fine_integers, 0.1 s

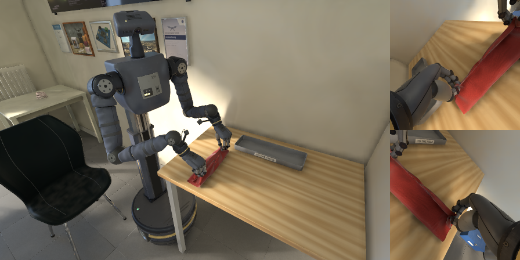R 491 -45 60, 0 0 -100, 92 40 0, 0, tips 16 43 122, 23 57 124, 6 55 124, -10 42 58, -22 40 52. L 449 193 60, 0 0 -100, -99 11 0, 0, tips 16 -43 122, 23 -57 125, 6 -55 124, -10 -42 58, -22 -41 52. Base. Camera 1004 -524 734, -63 58 -52, 70 71 -6
49100,-4509,5955,-17190,-26249,16,0,1619,4315,12211,2326,5692,12436,578,5456,12374,-983,4229,5776,-2176,4045,5250,44887,19303,5964,20996,-23337,-48,0,1631,-4289,12217,2349,-5654,12454,576,-5535,12411,-1003,-4192,5784,-2215,-4079,5213,0,0,0

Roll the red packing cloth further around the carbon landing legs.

49215,-4787,5943,-17130,-26299,3,1620,1519,3015,12411,2326,6292,12536,659,6207,12509,-983,4029,6476,-2076,3945,5950,44889,19622,5952,20957,-23378,-42,1633,1531,-2989,12417,2374,-6170,12473,674,-6155,12473,-1002,-3992,6484,-2115,-3879,5913,2,0,5
